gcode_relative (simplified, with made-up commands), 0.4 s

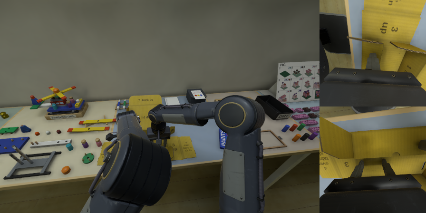R 487 -54 15, 1 0 -100, 1 100 0, 54. L 441 69 31, -1 -2 -100, 100 -1 -1, 0. Base. Camera 56 -11 614, 78 -9 -61, -11 -99 0

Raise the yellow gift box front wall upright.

T1 G91 G1 X0.5 Y0.6 Z-0.3 A0.0 B0.0 C0.0 S54.1
T2 G91 G1 X-62.4 Y15.5 Z29.6 A-0.8 B-1.3 C0.6 S0.0
M100 (base) 0.1 0.2 0.0
